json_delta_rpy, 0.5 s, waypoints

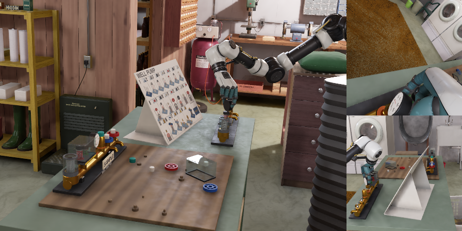R 470 -402 1008, 1 0 -100, 23 97 0, 27, tips 16 19 125, 16 76 126, 6 45 62, -10 43 56, -22 42 51. Base. Camera 1891 808 1482, -65 -71 -28, -75 66 4

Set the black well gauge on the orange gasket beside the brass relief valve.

{"arm": {"position": {"x": -1.0, "y": -1.2, "z": -4.2}, "rotation": {"roll": -0.2, "pitch": 1.0, "yaw": 1.1}, "grip": 0.12, "thumb": {"thumb_x": 2.1, "thumb_y": 23.8, "thumb_z": -5.9}, "index": {"index_x": 2.3, "index_y": -24.7, "index_z": -6.2}, "middle": {"middle_x": 0.0, "middle_y": -0.8, "middle_z": 0.5}, "ring": {"ring_x": -0.2, "ring_y": 0.3, "ring_z": -0.3}, "little": {"little_x": 0.8, "little_y": -0.8, "little_z": 0.8}}}
